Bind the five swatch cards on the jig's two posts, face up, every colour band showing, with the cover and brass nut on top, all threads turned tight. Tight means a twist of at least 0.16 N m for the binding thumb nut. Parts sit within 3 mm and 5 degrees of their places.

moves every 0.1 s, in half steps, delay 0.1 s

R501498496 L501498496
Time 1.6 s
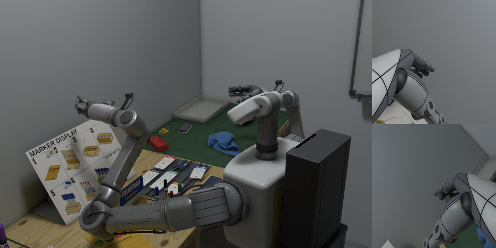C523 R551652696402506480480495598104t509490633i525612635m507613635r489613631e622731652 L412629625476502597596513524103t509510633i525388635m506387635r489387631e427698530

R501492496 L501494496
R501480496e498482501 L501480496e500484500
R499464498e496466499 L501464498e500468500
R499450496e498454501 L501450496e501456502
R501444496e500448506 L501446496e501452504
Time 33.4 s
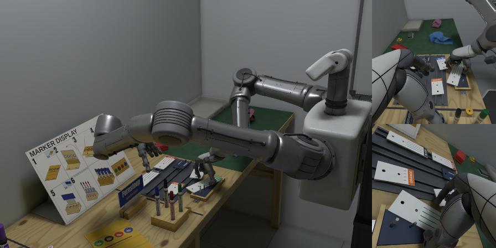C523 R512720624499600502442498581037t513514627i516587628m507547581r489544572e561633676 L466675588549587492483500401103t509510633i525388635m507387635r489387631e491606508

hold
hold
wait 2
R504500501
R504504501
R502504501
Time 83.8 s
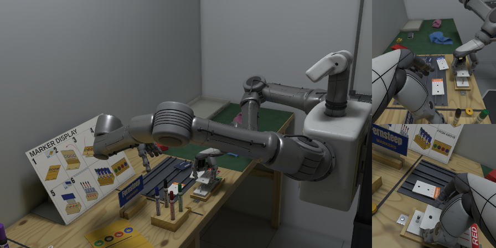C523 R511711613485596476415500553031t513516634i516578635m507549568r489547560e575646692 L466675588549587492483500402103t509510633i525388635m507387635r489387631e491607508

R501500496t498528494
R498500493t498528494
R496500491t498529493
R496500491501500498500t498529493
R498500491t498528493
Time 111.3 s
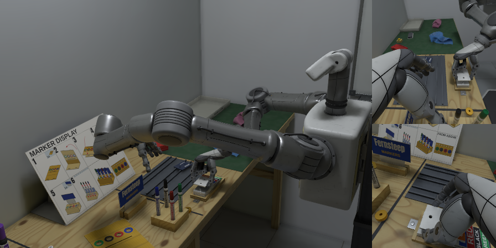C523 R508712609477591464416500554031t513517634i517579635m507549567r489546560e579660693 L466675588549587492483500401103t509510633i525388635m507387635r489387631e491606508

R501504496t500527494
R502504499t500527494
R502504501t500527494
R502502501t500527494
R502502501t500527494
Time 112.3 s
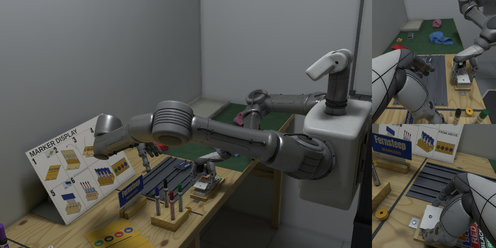C523 R508714608477591464416500554031t513517634i517579635m507549567r489546560e578661692 L466675588549587492483500401103t509510633i525388635m507387635r489387631e491606508

R502506501t499527494
R502506499t499527494
R502504499t499527494
R504504501t499527494
R504504501t499527494
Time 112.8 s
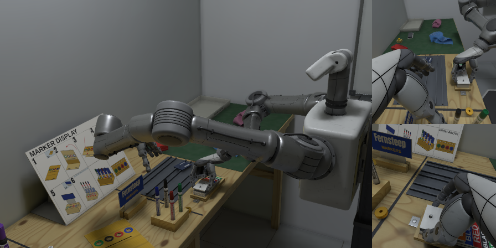C523 R508716608477591464416500554031t513517634i517579635m507549567r489546560e579663692 L466675588549587492483500401103t509510633i525388635m507387635r489387631e491606508

Rt499527494
R502500501t499527494
Rt499527494
Rt499527494
Rt499527494
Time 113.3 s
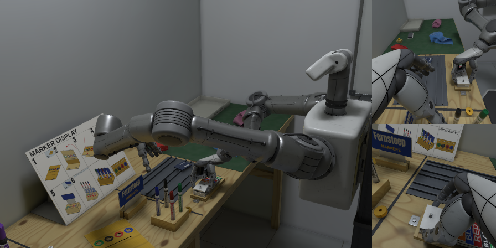C523 R508717608477591464416500554031t513517634i517579635m507549567r489546560e579664692 L466675588549587492483500401103t509510633i525388635m507387635r489387631e491606508

Rt499527494
Rt499527494
R502500501t499527494
R502504501t499527494
R502506501t499514498i502487497
Rt500499500i500499500
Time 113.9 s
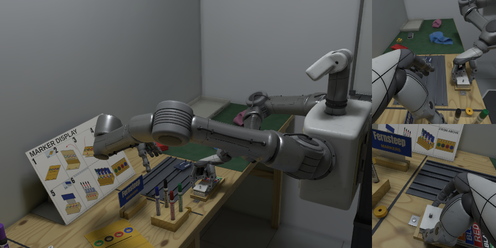C523 R508717608477591464416500554031t513517634i517579635m507549567r489546560e579664692 L466675588549587492483500401103t509510633i525388635m507387635r489387631e491606508

Ri500501500
hold
Rt500501500i500501500
Rt500499500i500501500
Rt499496500i500505500m500500501
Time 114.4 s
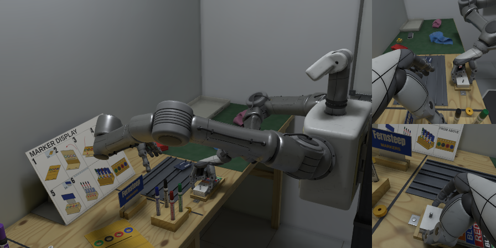C523 R508718608477591464416500554035t513514634i517581635m507549567r489546560e579665692 L466675588549587492483500401103t509510633i525388635m507387635r489387631e491606508

Rt499495500i500508500m500499506r500498505
Rt500497500r500499506
Rt500501500m500500506r500499506
Rm500500506r500499506
Rm500500506r500499505
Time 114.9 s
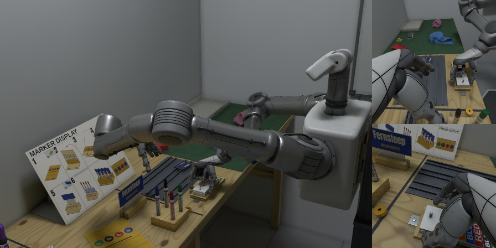C523 R508718608477591464416500554041t512511634i517589635m507548574r489545566e579665692 L466675588549587492483500401103t509510633i525388635m507387635r489387631e491606508

Rm500499505r500499504
hold
hold
R504490499e494486498
R504480501e494482498
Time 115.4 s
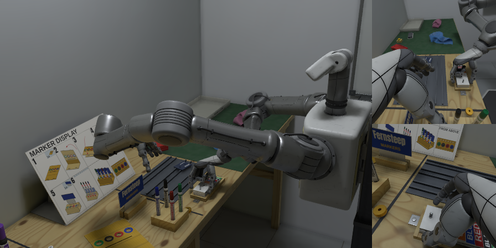C523 R508718608477591464416500554040t512512634i517589635m507547580r489543571e579665692 L466675588549587492483500401103t509510633i525388635m507387635r489387631e491606508

R500468506e500476506
R497462516e505472510
R492462535e519466522
R486468556498500501500e536468533
R480480577493500502500e556478543
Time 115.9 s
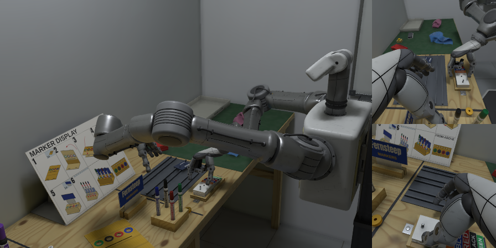C523 R506710613477590464416500554040t512512634i517589635m507547580r489543571e580657695 L466675588549587492483500401103t509510633i525388635m507387635r489387631e491606508

R473492594493500504500e568488547
R472498602493500504500e564488539
R472500602493500504500e561490534
R470500604494500505500e554488528
R470502604494500505500e546492522
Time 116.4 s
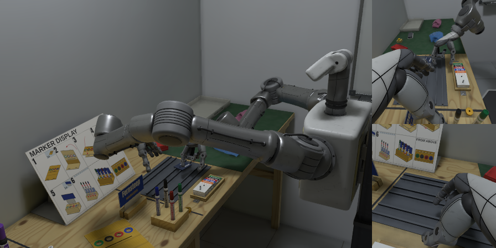C523 R499708639474587458416501554040t512512634i517589635m507547580r489543571e597652706 L466675588549587492483500401103t509510633i525388635m507387635r489387631e491606508

R473508600493500504500e541494518
R474516597493500504500e532498513
R477520587494502505500e521504508
R480522569496502505500
R486518548497500503500
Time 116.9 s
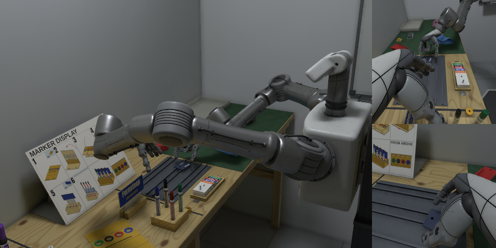C523 R491712664472584453416502554040t512512634i517589635m507547580r489543571e606651710 L466675588549587492483500402103t509510633i525388635m507387635r489387631e491607507

R494514529
R498506514
hold
hold
hold
hold
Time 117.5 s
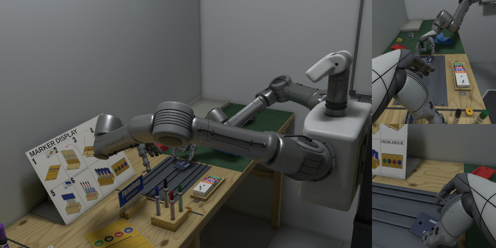C523 R489715670471583452416501554040t512512634i517589635m507547580r489543571e607652710 L466675588549587492483500401103t509510633i525388635m507387635r489387631e491607507

hold
R503500497500504500500
R506498495500508500500
R506498493499512502500
R506498493500518500500
R509500490500520500500
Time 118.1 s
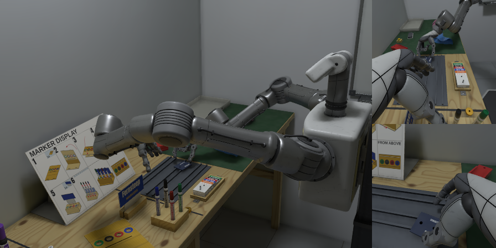C523 R490715669468583454419501558040t512512634i517589635m507547580r489543571e608654710 L466675588549587492483500402103t509510633i525388635m507387635r489387631e491607507

R507498490500520500500
R507498492500514500500
R504498495500510500500
hold
hold
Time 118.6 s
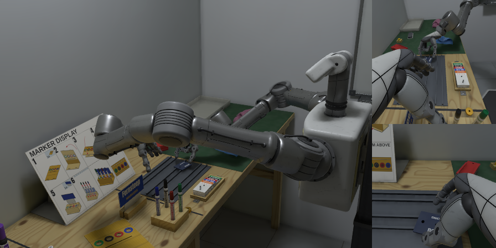C523 R491715668462583459428501570040t512512634i517589635m507547580r489543571e608659710 L466675588549587492483500401103t509510633i525388635m507387635r489387631e491607507

R502498499
hold
R502500499
R497510495
R491522489
R487530486
R487532486e481522488
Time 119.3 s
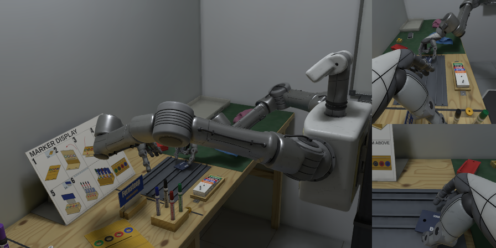C523 R490717666462583459429502570040t512512634i517589635m507547580r489543571e606661709 L467675588549587492483500401103t509510633i525388635m507387635r489387631e491607507

R493524490
R498514493
R502506499
hold
hold
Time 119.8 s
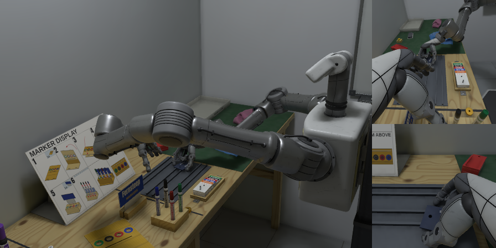C523 R488723664462583459429502570039t512513634i517589635m507547580r489543571e604665707 L467675588549587492483500402103t509510633i525388635m507387635r489387631e491607507

Ri500498500
Rt500503500i499494500
Rt501506500i499491500
Rt502509500i500489500
Rt501509500i500495500
Rt499498500i501500500
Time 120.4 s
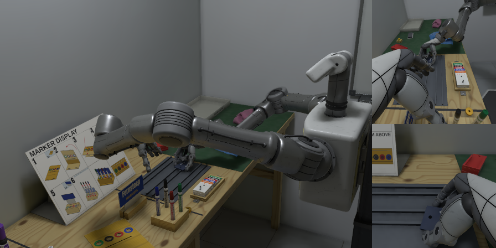C523 R488723664462583459429502570033t513515634i516581635m507547580r489543571e604665707 L467675588549587492483500401103t509510633i525388635m507387635r489387631e491607508

Rt500508499i501491498m500500498r500500499
Rt501518497i503480495m500500496r500500497
Rt502526495i503474493
Rt502527495i503477494m500500497r500500497
R502502501t502529494i502475493m500500497r500500497
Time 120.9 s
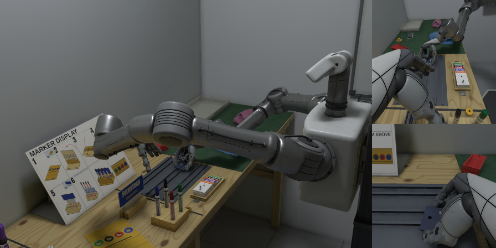C523 R488723664462583459429502570031t513515634i517578635m507547577r489543569e604665707 L467675588549587492483500402103t509510633i525388635m507387635r489387631e491607508

Rt502528495m500500497r500500497
Rt503528494m500500497r500500497
Rt502528495m500500497r500501497
R502496501t502528495m500500497r500501497
R502486499t502528495m500500497r500501497
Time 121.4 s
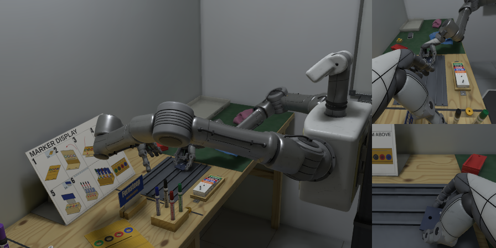C523 R488723664462583459429502570031t513516634i515578634m507547572r489544564e604665707 L467675588549587492483500401103t509510633i525388635m507387635r489387631e491607508

R504472493502498501500t502528494m500501497
R509462484t502528494r500501498
R518458468502496501500t502528494m500501498
R525460449500494500500t502528494m500501499r500502499
R532464432501494498500t502528494e488480499
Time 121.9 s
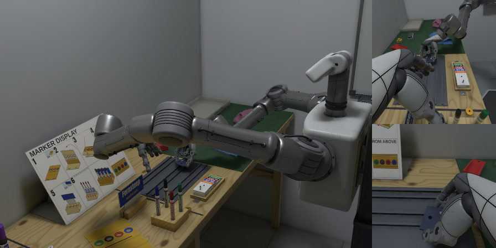C523 R489716661462583459428501569031t513516634i515578635m507548568r489545561e604661708 L466675588549587492483500401103t509510633i525388635m507387635r489387631e491607507

R537468421501492498500t502528494e481482494
R542476414501490498500t502528494e479492492
R540482412501490498500t502528494
R540490412501490496500t502528494
R543498410501490496500t501528494
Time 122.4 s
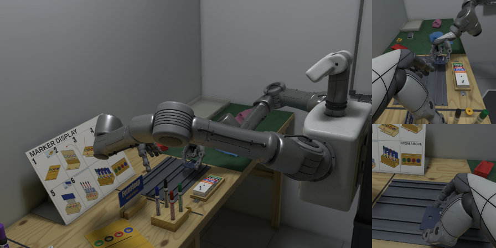C523 R500708637467584457422501563031t513516634i515578635m507549568r489547560e598659706 L466675588549587492483500402103t509510633i525388635m507387635r489387631e491607508

R542502412501490498500t501528494e464514479
R538504417501492498500t501528494e461516476
R532506432501494498500t501528494e467518478
R525508449501494498500t501528494e475516480
R517508471t501528494
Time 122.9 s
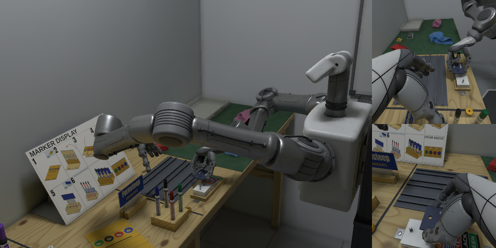C523 R509709617471585456419502558031t513516634i515578635m507549568r489547560e590663701 L466675588549587492483500402103t509510633i525388635m507387635r489387631e491607508

R508506488t501528494
R503502497t501528494
Rt501528494
Rt501528494
Rt501528494i505474493
Rt501528494
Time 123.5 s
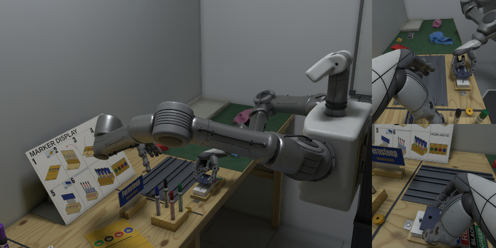C523 R511711613472585456418503556031t513516634i515578635m507549568r489547560e588665699 L466675588549587492483500402103t509510633i525388635m507387635r489387631e491607508

R501498498t501528494i504474493
R500500494498498499500t500528494
R498500491t501528494
R498500491499498502500t501528494
R496500491t501528494
